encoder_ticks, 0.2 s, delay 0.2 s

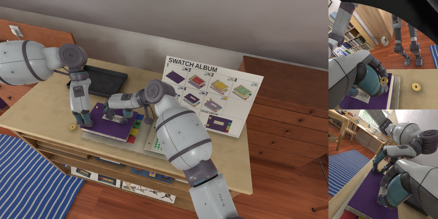R joints 87 36 -58 94 107 -68 -55, 694 3 99, -4 29 -96, -15 95 29, 26, tips 21 35 153, 30 81 155, 6 82 154. L joints 102 41 -76 96 113 -91 -85, 641 117 93, 0 1 -100, 75 66 1, 15, tips 19 -40 153, 34 -77 155, 9 -75 154. Torso joints 407. Base. Camera 369 -301 672, 61 19 -77, 37 -92 7
3035,2460,1383,3122,3266,1280,1420,26,21,35,153,30,81,155,6,82,154,3204,2519,1185,3136,3338,1014,1082,15,19,-40,153,34,-77,155,9,-75,154,407,0,0,2048

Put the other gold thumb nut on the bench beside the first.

3031,2459,1383,3119,3267,1282,1415,29,21,32,154,30,81,155,6,82,154,3166,2613,1218,3245,3254,1238,1430,0,25,-53,149,32,-68,153,9,-70,152,407,0,0,2048
